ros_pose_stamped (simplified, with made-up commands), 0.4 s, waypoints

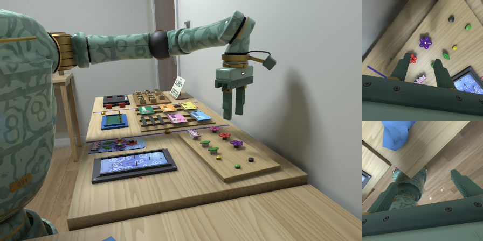R 385 -255 1025, 0 0 -100, 0 -100 0, 110. L 626 274 907, -1 -1 -100, -42 -91 1, 48. Base. Camera 702 -398 1103, -30 90 -31, 95 30 -3
right_pose: {position: {x: 0.3849, y: -0.2555, z: 1.0251}, orientation: {x: 1.000, y: 0.001, z: 0.000, w: 0.000}}
right_gripper: {position: 0.1100}
left_pose: {position: {x: 0.6264, y: 0.2739, z: 0.9073}, orientation: {x: 0.977, y: -0.214, z: -0.003, w: 0.006}}
left_gripper: {position: 0.0480}
base: {forward: 0.0000, left: 0.0000, turn_left: 0.000}

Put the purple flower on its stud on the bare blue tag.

right_pose: {position: {x: 0.3847, y: -0.2556, z: 1.0250}, orientation: {x: 1.000, y: 0.001, z: 0.000, w: 0.000}}
left_pose: {position: {x: 0.6366, y: 0.2824, z: 0.8626}, orientation: {x: 0.963, y: -0.269, z: 0.002, w: 0.003}}
base: {forward: 0.0001, left: 0.0001, turn_left: 0.000}
